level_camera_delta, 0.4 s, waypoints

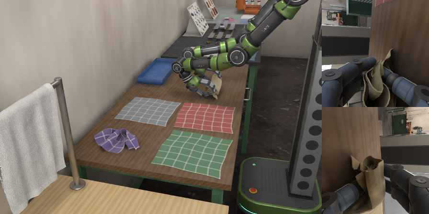R 334 706 1805, 91 32 -28, 30 -95 -9, 1, tips 0 -8 144, 12 10 148, -12 10 147. L 269 706 1593, 91 33 -27, -31 95 10, 0, tips 0 8 143, 12 -7 146, -12 -8 147. Base. Camera 1585, -1 45 89, 100 3 0

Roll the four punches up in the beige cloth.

R516502496503500511499t500528482i500472485m500474486 L516503494503500510500t500475485i500523487m500525486 B500500500
